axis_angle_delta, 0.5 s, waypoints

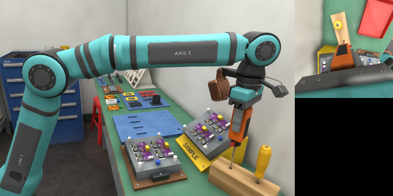R 423 -673 215, 0 0 -100, -95 31 0, 42. Base. Camera -185 -689 497, 82 45 -36, 49 -87 3

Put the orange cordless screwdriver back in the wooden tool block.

position: 0.0 0.0 -6.3; rotation: 0.99 0.11 0.10 0.1; gripper: 2.9
base: 0.0 0.0 0.0
